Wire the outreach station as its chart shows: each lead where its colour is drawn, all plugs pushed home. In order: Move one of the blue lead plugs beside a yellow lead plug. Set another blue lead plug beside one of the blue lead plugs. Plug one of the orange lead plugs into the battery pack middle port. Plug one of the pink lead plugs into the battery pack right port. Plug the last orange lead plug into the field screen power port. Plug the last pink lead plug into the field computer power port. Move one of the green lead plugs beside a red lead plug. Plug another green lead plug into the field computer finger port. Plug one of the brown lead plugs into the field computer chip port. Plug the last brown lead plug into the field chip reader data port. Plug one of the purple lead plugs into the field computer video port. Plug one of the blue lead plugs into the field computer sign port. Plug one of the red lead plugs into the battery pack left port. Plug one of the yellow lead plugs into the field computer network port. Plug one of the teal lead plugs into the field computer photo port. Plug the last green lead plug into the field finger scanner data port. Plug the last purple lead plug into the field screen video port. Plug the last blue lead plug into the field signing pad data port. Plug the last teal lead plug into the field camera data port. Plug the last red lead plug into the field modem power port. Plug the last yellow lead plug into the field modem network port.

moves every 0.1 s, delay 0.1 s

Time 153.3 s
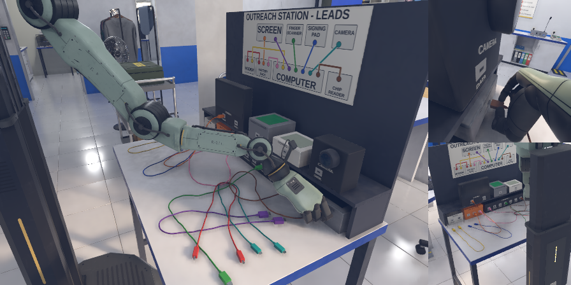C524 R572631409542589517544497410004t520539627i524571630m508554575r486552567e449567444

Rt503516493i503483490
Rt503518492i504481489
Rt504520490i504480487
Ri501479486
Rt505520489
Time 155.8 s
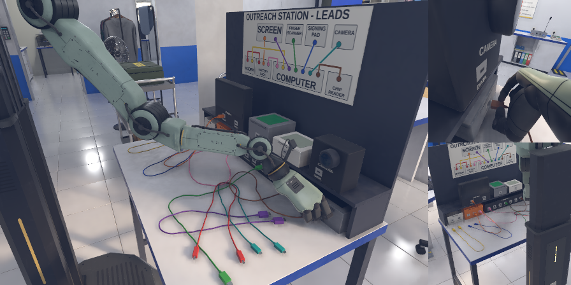C524 R572631410542589517544497410004t519540627i524571630m508554575r486552567e448567444

hold
hold
R499501499
R497502498
R497502498t505519490i504480487
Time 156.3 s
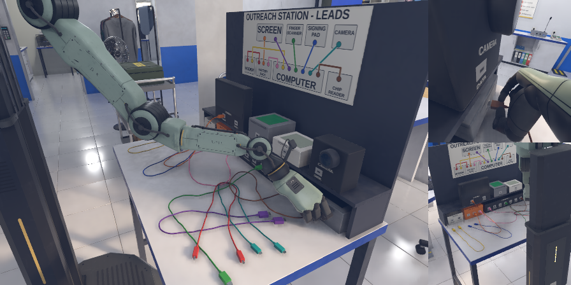C524 R572631410542589517544497410003t519540628i525571631m508554575r486552567e448567444

R500501498t504515493i502484490m500501499r500501499
R502501500t504511495i502487492m500501498r500501498
R503500501t503508497i502490494m500500499r500501499
R503500502
Rt503510496i502489494m500500501r500500501
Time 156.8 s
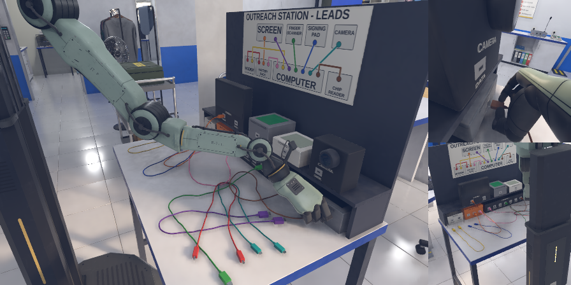C524 R572632409542589517544497410004t520539628i524571630m508555574r486553566e449567443

Rt503513494i503487492m500500501r500499501
R502500501t503515493i503485491
Rt504517492i504483490m500500501
Rt504520491i504481488
Rt505522489i505479486
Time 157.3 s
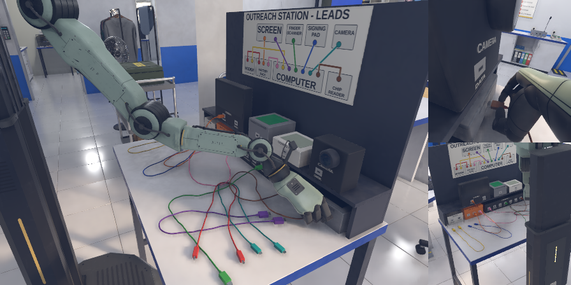C524 R572632409542589517544497410004t519539628i524571630m508554575r486552567e449567443

R499499500
R497499499
R497499499t505520490i505480487
Rt504516492i503484490m500500499r500501499
R502498500t504512495i503488493m500500498
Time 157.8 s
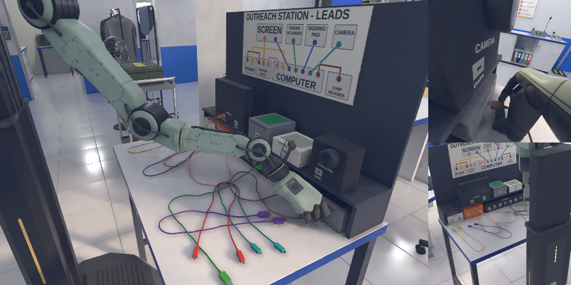C524 R571631409542589517544496410004t519539628i524571631m508555575r486552567e448568443

R503499501t503509496i502490494m500500499
R503500502
R502501502m500500501r500500501
hold
Rt502512495i502488493r500499501
